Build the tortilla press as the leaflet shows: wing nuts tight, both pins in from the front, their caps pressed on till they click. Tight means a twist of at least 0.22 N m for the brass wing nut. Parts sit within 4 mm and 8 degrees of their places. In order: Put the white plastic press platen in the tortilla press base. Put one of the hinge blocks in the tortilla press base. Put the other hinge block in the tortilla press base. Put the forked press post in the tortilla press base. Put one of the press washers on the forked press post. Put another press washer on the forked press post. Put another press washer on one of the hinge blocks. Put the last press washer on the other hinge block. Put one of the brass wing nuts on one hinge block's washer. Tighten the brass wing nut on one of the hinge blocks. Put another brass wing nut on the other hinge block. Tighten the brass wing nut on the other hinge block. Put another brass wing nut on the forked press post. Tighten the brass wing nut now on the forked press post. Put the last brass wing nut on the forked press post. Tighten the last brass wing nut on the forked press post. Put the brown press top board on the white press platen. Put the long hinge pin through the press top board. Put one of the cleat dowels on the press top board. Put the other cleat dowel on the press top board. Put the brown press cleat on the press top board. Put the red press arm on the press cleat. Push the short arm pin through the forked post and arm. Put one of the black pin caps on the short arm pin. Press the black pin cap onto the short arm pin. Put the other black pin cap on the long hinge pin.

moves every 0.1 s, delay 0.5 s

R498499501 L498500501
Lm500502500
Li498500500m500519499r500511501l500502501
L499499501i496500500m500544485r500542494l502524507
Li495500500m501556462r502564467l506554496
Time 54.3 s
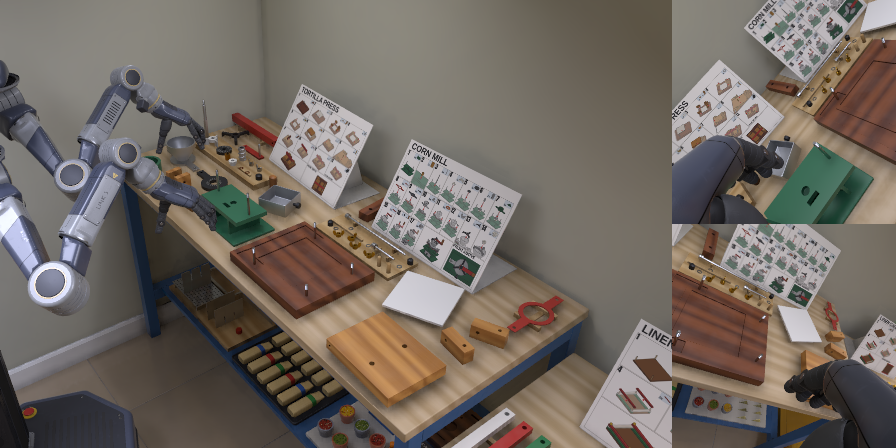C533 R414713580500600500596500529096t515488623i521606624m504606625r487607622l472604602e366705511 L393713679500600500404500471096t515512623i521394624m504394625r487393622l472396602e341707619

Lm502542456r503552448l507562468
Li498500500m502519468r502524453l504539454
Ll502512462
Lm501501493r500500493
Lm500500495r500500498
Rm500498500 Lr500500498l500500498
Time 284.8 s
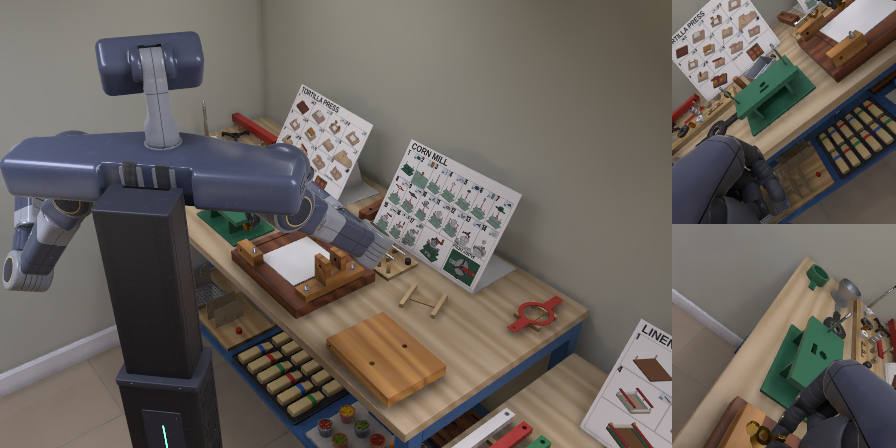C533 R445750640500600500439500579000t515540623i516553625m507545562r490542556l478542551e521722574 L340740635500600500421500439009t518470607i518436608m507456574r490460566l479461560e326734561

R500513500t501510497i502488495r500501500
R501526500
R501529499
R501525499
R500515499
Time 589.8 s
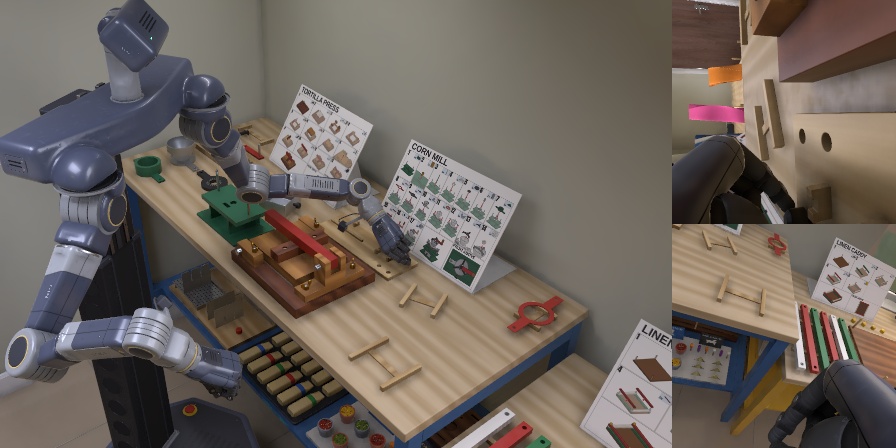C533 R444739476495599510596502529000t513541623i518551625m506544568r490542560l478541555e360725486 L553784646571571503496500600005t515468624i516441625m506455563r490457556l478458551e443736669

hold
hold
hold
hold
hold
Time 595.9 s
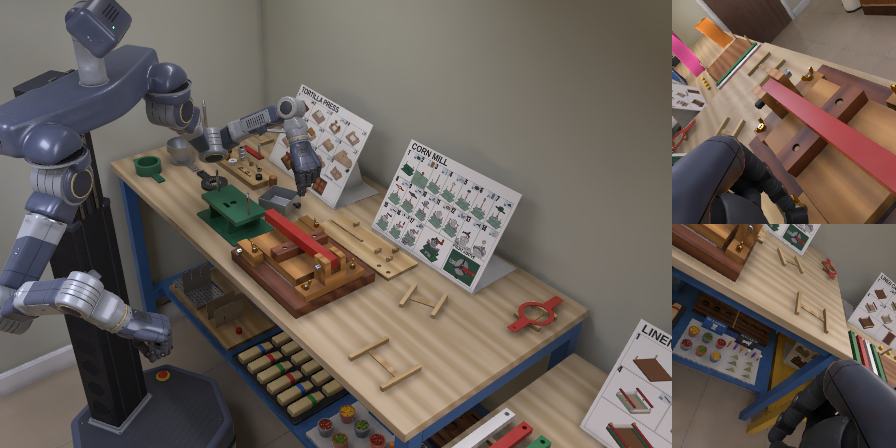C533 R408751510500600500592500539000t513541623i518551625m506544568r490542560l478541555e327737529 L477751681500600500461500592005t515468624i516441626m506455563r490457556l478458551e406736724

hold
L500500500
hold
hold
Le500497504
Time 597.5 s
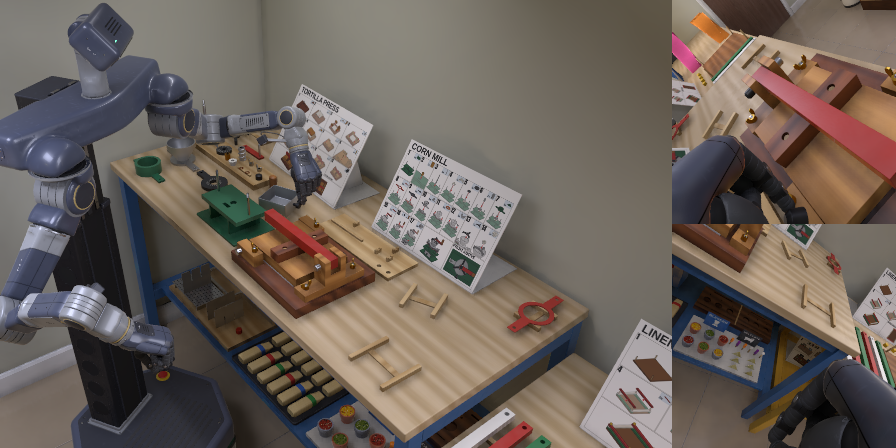C533 R408756510500600500592500539000t513541623i518551625m506544568r490542560l478541555e327742529 L477756682500600501461499592005t515468624i516441626m506455563r490457556l478458551e403723739

R513500521496491497500t501497501i499503501m500499507r500499506l501498505 L509490506499496510500
R519500530494487496500 L516494509498494514500
R521500535492485496500 L521501511498493516500
R520500538492485495500t501500500i500499500l500500501e509503500 L520510512497493517500
R519500539493484494500 L517517511497492517500
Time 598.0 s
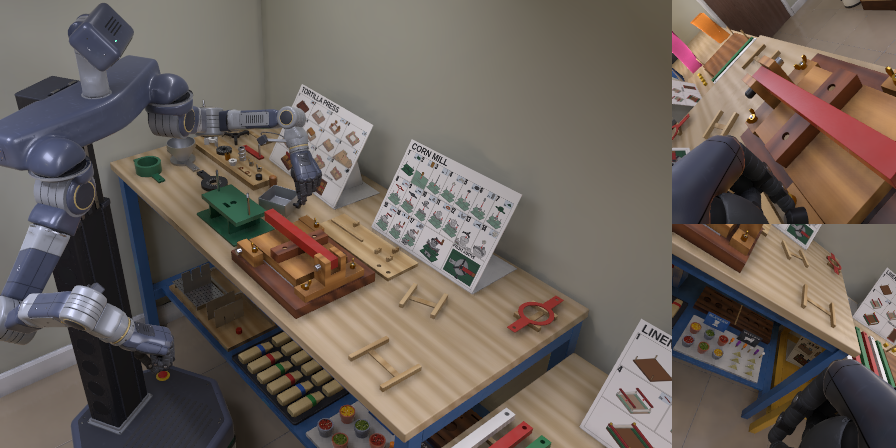C533 R409756511501600499591500541000t513541623i518551625m506544568r490542560l478541555e328742529 L478755682497600500460499591005t516468624i516441626m506455563r490457556l478458551e404720740

R516500539494484494500t501497500 L514521509497492516500
R515501540494484493500t501504499i501494498m500500499r500500499l500501499 L511524507496493516500
R513502540494484493500t502510497i502488495m500500497r500500497l501500498 L508526505496493516500e523502486
R512502541495485492500t502515495i502484493l501500497 L507527504496493517500
R510502541495485492500t501510496i501490495m500500497r500500497l501501497 L505527504496493516500
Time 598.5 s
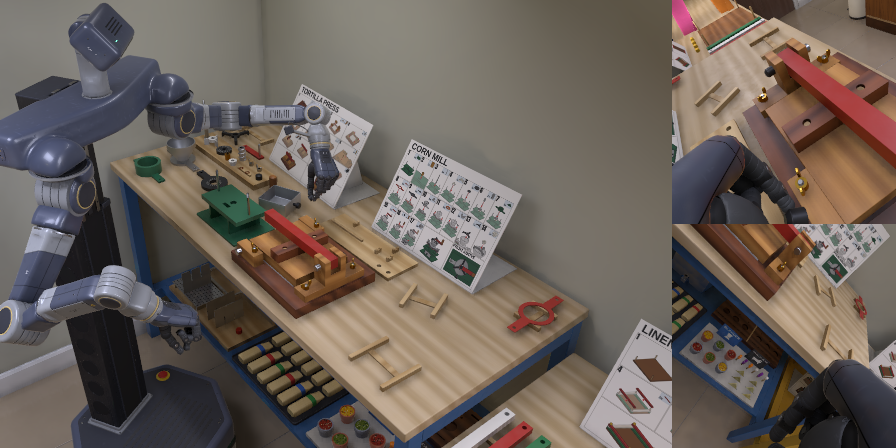C533 R421756529511599487577500564000t514538623i517553626m506543574r490541566l479539560e333745530 L487757688468595493450489586005t516467624i516441626m506455563r490457556l478458551e420715737

R509503541495484492500t500500499i499499500m500500497r500500497l501500497e508505504 L504526503495493515500
R508503541496484492500t501499500i500501500m500500497r500500497l500500498 L503521502496494513500
R506504540497484492500m500500497r500500497l500500498 L501516501497495509500
R504504541497484491500r500501498 L499508501499497505500
R503505541498484491500t501504499i501497499m500501499r500501499l500501500
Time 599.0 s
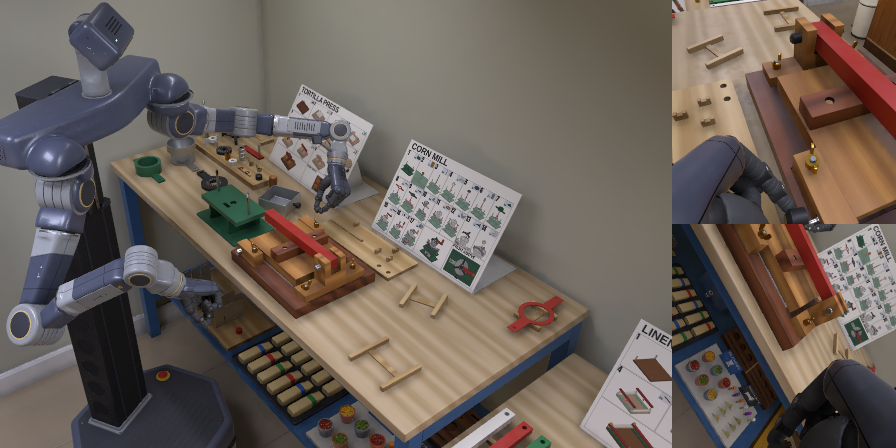C533 R429757551528594482554500584000t514540623i518549625m506543571r490541563l479539557e339749533 L491771690442579480444479580005t516467624i516441626m506455563r490457556l478458551e432718729

R502506541498485491500t502510497i502490496m500501499l500501500
R501507541499485491500t502514495i502486494m500501498r499501498l500501499
R500507541499484491500t501505498i500494497m500500497l500501498
R499508540500484491500t500499500i498500500m500500497r500501497
R497509539500484490500t500498500i497501500m500500499r500500499 L499499499
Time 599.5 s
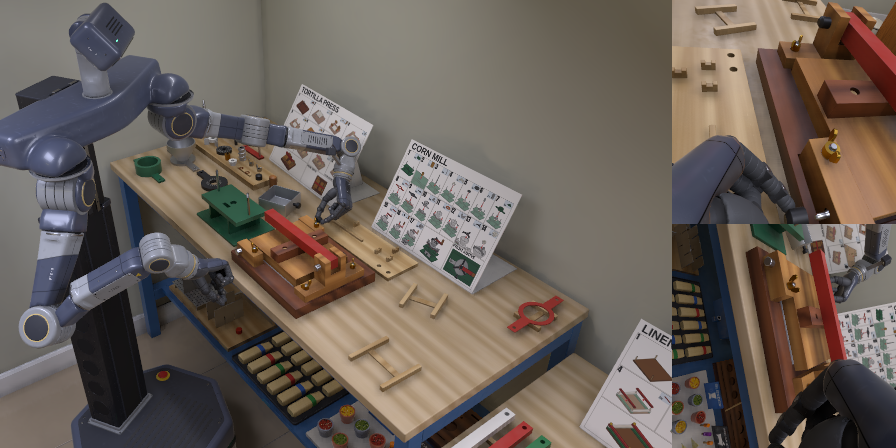C533 R434759574548587487527500596000t514538623i518551625m506543568r490541560l479540554e342752537 L492778691432568472442474577005t516467624i516441626m506455563r490457556l478458551e438720722

R496509539501484490500i499500500m500500501r500500501l500500501
R495510539502484491500m500500503r500499502
R494511539502484491500t501507498i501493497r500499502l501499502
R494512539502484491500t502513496i502487495m500500501r500500501l501500500
R493512538503484491500t502514495i502487494m500500498r500501498l500500499
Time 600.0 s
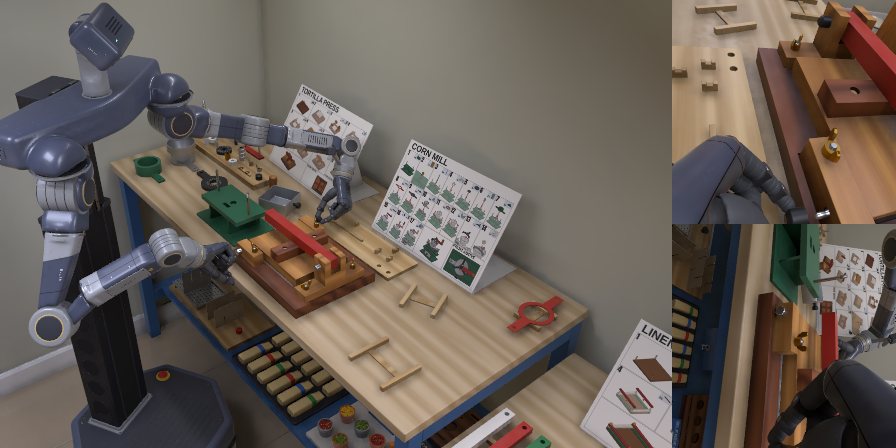C533 R435764598564577502497500600000t514539623i518551625m506544564r490542557l478541552e344754541 L492778691432568472442474577005t516467624i516441626m506455563r490457556l478458551e438720722

R491513537504484492500t502505498i501495498m500500497l500501498e507503505
R491514537504485492500t501498500i499501500r500501497l500501498e508505508
R490515537504485492500m500500499r499500500l501500500e509505509
R489515535504485492500i500501500m500500502r500500502l500499501e509505510
R491512528504487493500m500500503r500499503l500499502e507505511
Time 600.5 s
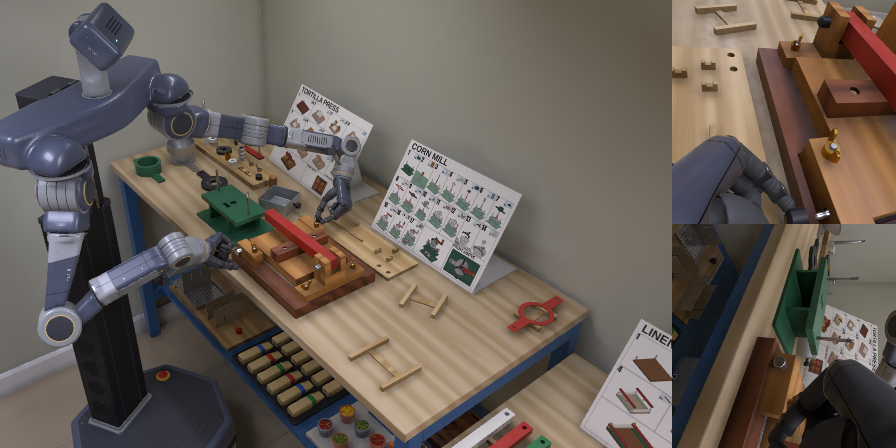C533 R433769620572565525467500595000t514540622i518549624m506544566r490542559l479541553e347755542 L492778691433568472442474577005t516467624i516441626m506455563r490457556l478458551e438720722

R493509519503490495500t501506498i501494498l500499502
R496504510502495498500t502512496i502487495m500500501r499500500l501500501
Rt502513495i502487494m500500498r500501498l500501499
Rt501504499i500496498m500500497l500501498
Rt500498501i496503501r500501497
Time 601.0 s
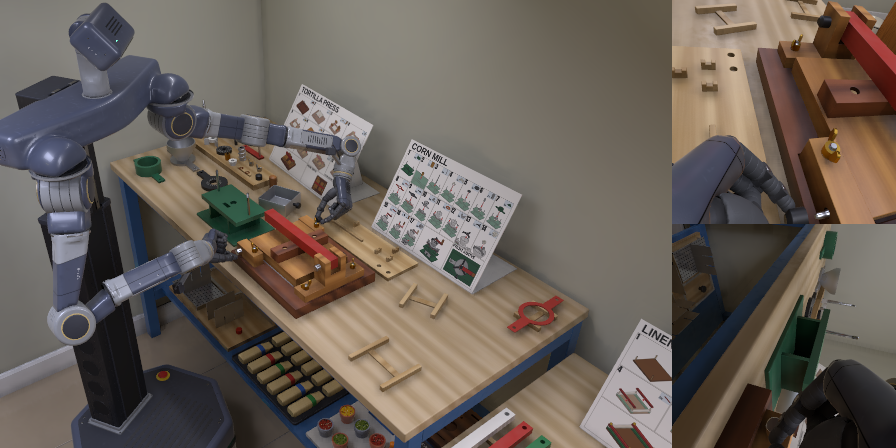C533 R429777640570552548443500582000t514538622i518551625m506544566r490542559l478541553e351757547 L492778691433568472442474577005t516467624i516441626m506455563r490457556l478458551e438720722

Rm500500499r500500499
Rm500500502r500499501l501499501
Rt501502499i500497498m500500503r500499503l501499502
R498500499t502509497i502490496m500500502r500500502
Rt502513495i502486494m500500499r500501500l500501500
